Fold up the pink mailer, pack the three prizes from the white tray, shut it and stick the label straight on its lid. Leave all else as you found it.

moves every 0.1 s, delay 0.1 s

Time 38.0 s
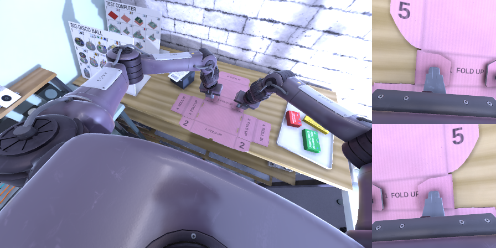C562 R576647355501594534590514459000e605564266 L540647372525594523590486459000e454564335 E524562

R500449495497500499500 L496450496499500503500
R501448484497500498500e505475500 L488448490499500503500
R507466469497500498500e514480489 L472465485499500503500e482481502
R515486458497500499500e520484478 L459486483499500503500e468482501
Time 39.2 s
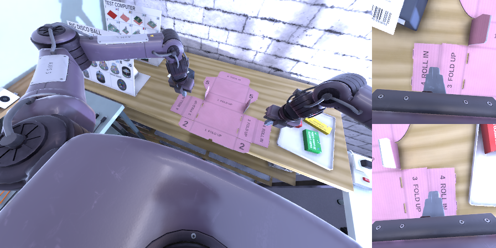C563 R601634315506598520591503459000e625550232 L493634364512598517591496458000e415550327 E524562

R529527480497500499500 L466527508499500503500
R518535486497500499500 L478535504499500503500
R509524494498500499500 L489524503
R502508498 L497508501500500501500
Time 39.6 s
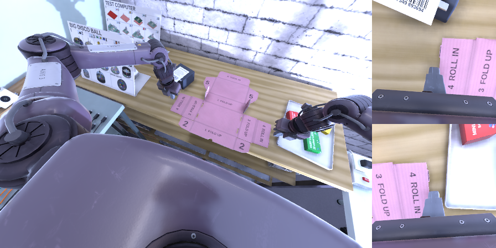C563 R612646307507599516591500459000e625554228 L480646367508599515591500458000e412554325 E524562

hold
hold
hold
R500499500
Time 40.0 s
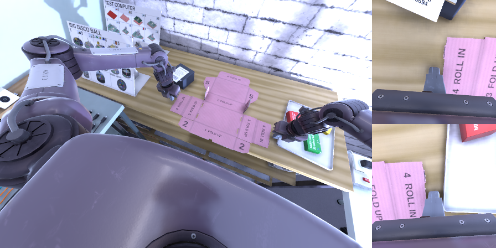C563 R612647307507598516591500459000e625554228 L480647367507599516591500458000e412554325 E524562

hold
L500500500
hold
hold
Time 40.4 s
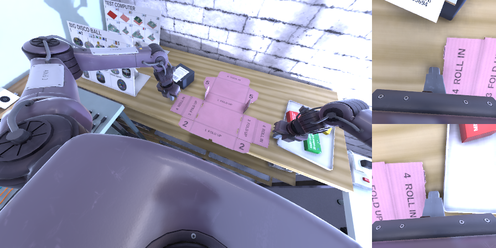C563 R612647307507599516591500459000e625554228 L480647368507599516591500458000e412554325 E524562

R499504499 L500503498
R498508499 L500507498
R497507500 L502507497
R496504501 L504504497
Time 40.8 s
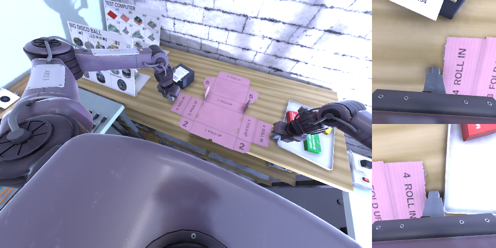C563 R611649307507598516591500459000e625555229 L480649367507599516591500458000e413555325 E524562

R494502502 L506501496
R492501503 L508501495
R492500502500500500500 L507500496
R495498502 L504498498
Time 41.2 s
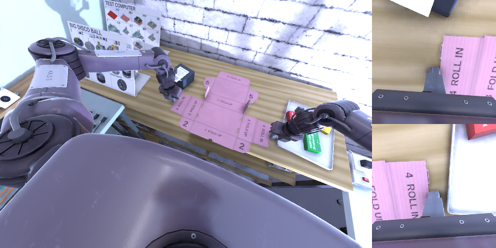C563 R610649308508598516591499458000e625555231 L482649366507599516591500459000e414555326 E524562

R495494501 L504495498
R495490501e500494503 L504490498500500499500
R494487501 L505486497
R493485502 L506484496
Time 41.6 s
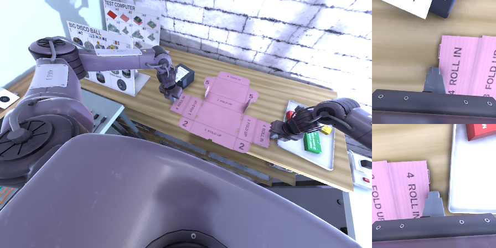C563 R609646308509598515591498458000e625553231 L482646366506599516591501459000e414554326 E524562

R493484502 L507484496
R493485503 L507486496
R494491502 L505491497
hold
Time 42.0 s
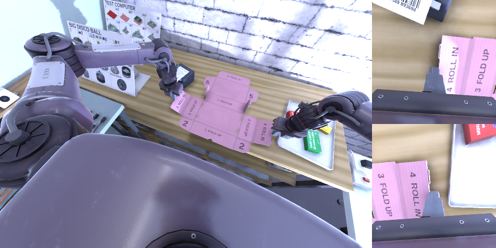C563 R608640309508598515591499458000e625551231 L484640366506599516591501459000e414552326 E524562

hold
hold
R491492503 L508492496
R485485506 L514485493e508492505
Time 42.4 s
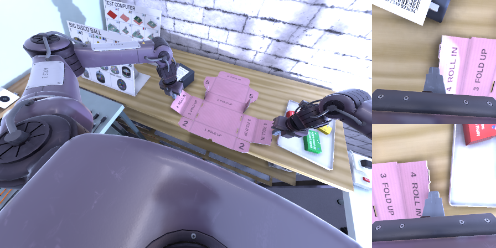C563 R607639309508598515591499458000e625551232 L484639365506599516591501459000e414552326 E524562

R481483508 L519483491
R478486509 L521486490
R475490510 L524490488
R474494511e493493520 L525494488e519495509
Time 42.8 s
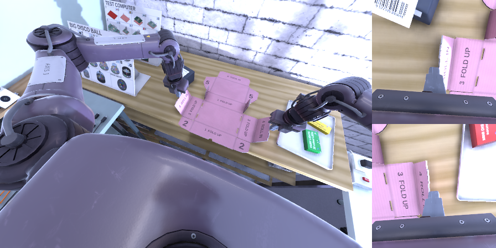C563 R599633313508598515591499458000e623549238 L493633362506599516591501459000e420550330 E524562

R476497510e492490521 L524497489e520491509
R480499508e493495518 L519499490
R498499499e499499502 L501499498
R517500490e506500487 L482500507
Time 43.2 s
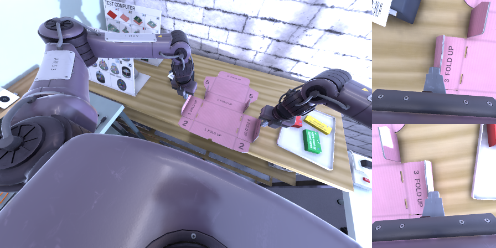C563 R592632316508599515591499458000e621547242 L499632358507599516591500459000e424547331 E524562

R525504487e507501481 L473504510
R525509487 L474508510
R521510489 L479510508
R516506493 L484507506
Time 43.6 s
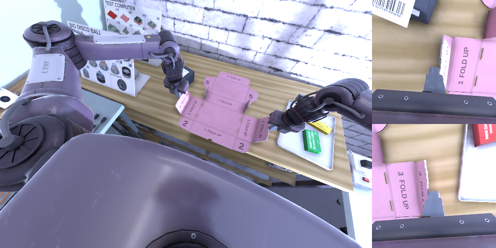C563 R603635311507599516591500459000e624548234 L488635363507599516591500459000e417548328 E524562

R508495496 L491495503
R501485498 L498485500
R498487499 L501487498
R499495499
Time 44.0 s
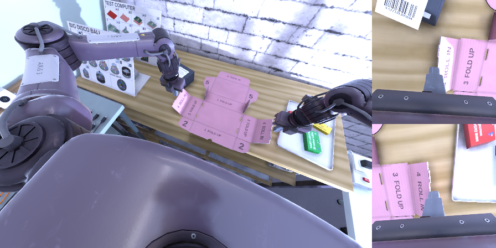C563 R605632310507598516591500458000e625547232 L486632364507598516591500459000e415547327 E524562

L500499500
hold
hold
hold
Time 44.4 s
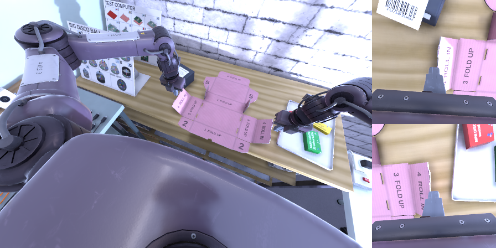C563 R605632310507598516591500458000e625547232 L486632364507599516591500459000e415547327 E524562

L499499498
L499499498
hold
hold
R485499486498500501500 L500499479498500501500
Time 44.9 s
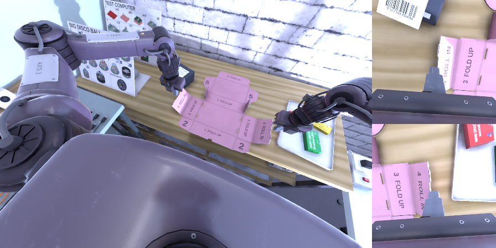C563 R605632310507598516591500458000e625547232 L486632364507599516591500459000e415547327 E524562

R470499474496500502500e501501500 L501499460496500502500e500498500
R465498469495500502500e501500501 L500498453495500502500e502492501
R465500470495500502500e500500503 L501500454495500502500e505488502
R468510475495500503500e496484512 L502510460495500503500e510492504
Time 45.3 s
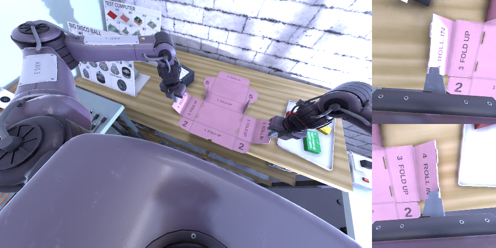C563 R595632301505599511591500458000e625547231 L487632350505599511591500459000e414546326 E524562

R473520482494500503500 L504520468494500503500e513503507
R484531491494500502500 L504532481494500502500e515511508
R493538496495500502500 L502538493495500502500e515514508
R499525499497500502500 L500525498
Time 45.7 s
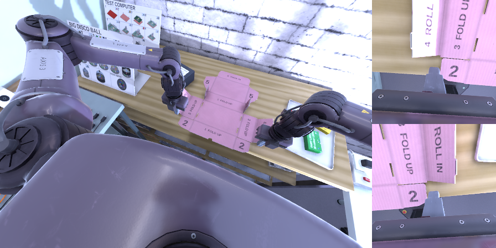C563 R583642294501600501591499458000e623547239 L488642337501600502591500459000e421547330 E524562

R500508498 L500507498499500500500
hold
hold
R499503499 L500504499
